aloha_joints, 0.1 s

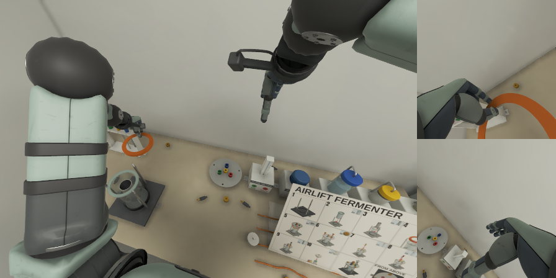R joints 158 8 68 88 74 -31 -11, 456 -23 513, 0 0 -100, 100 0 0, 81, tips 13 -10 103, 18 89 104, 3 90 105, -11 90 102. L joints 139 5 -44 107 -31 2 0, 501 443 249, 0 -1 -100, -94 -34 0, 4, tips 13 -27 105, 13 -49 105, 5 -38 53, -8 -36 47. Torso joints 745. Base. Camera 131 23 718, 66 19 -73, 27 -96 0
[2.432, 0.080, -0.776, 1.868, -0.534, 0.035, 0.004, 0.05, 0.013, -0.027, 0.105, 0.013, -0.049, 0.105, 0.005, -0.038, 0.053, -0.008, -0.036, 0.047, 2.761, 0.138, 1.192, 1.538, 1.295, -0.547, -0.199, 1.00, 0.013, -0.010, 0.103, 0.018, 0.089, 0.104, 0.003, 0.090, 0.105, -0.011, 0.090, 0.102, 0.745, 0.000, 0.000, 0.000]

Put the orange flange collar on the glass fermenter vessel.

[2.514, 0.049, -0.867, 2.067, -0.566, 0.094, -0.068, 0.00, 0.016, -0.055, 0.091, 0.019, -0.022, 0.092, 0.005, -0.038, 0.053, -0.008, -0.036, 0.047, 2.761, 0.138, 1.191, 1.535, 1.295, -0.548, -0.201, 1.00, 0.013, -0.010, 0.103, 0.018, 0.089, 0.104, 0.003, 0.090, 0.105, -0.011, 0.090, 0.102, 0.744, 0.000, 0.000, 0.000]
